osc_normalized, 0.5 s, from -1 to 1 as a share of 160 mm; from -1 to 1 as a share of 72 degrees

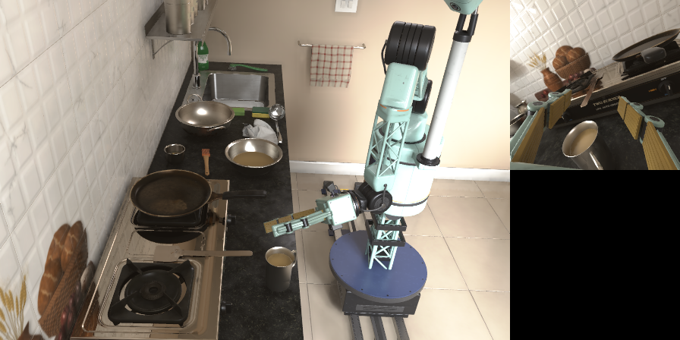R 586 676 170, 93 32 -16, 18 -81 -57, 102. Base. Camera 661 1779 1083, 0 -84 -54, -100 -2 4

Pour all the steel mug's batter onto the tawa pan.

[-0.339, 0.151, -0.135, -0.350, -0.033, 0.197, -0.15, 0.000, 0.000, 0.000]
